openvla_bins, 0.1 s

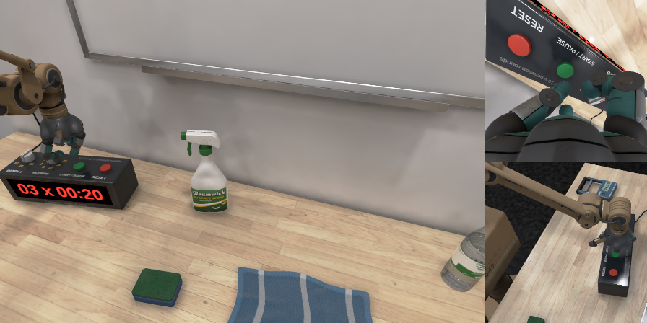R -489 -27 811, 0 80 60, -100 -4 6, 26, tips 0 -3 115, 29 17 98, -29 17 99. Camera 1540, 0 -80 -60

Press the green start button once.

128 130 129 128 128 128 55 128 128 128 128 128 127 128 128 128
